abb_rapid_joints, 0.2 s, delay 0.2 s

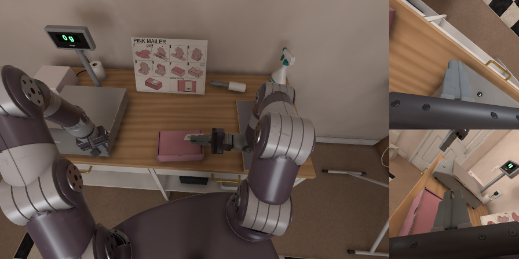R joints 29 40 57 85 -97 -86 123, 406 -124 1009, 37 93 -7, 56 -17 81, 4. L joints 8 46 -10 118 6 24 -6, 464 230 995, 2 -4 -100, -12 99 -4, 0. Torso joints 807. Base. Camera 35 -24 1674, 52 -15 -84, -27 -96 0
T_ROB_R: MoveAbsJ [29.4,40.3,56.6,84.7,-97.5,-86.3,123.4], vmax, fine, tool0;
T_ROB_R: g_MoveTo 4.2;
T_ROB_L: MoveAbsJ [7.9,45.7,-9.8,118.3,6.2,24.3,-6.5], vmax, fine, tool0;
T_ROB_L: g_MoveTo 0.0;
Set_torso [807.3];
Set_base [0.0,0.0,0.0];

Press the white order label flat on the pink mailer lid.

T_ROB_R: MoveAbsJ [20.4,51.9,50.0,72.7,-97.5,-87.3,130.3], vmax, fine, tool0;
T_ROB_R: g_MoveTo 0.0;
T_ROB_L: MoveAbsJ [-0.6,54.6,-10.6,104.3,18.6,32.7,-18.8], vmax, fine, tool0;
Set_base [0.1,0.0,0.0];
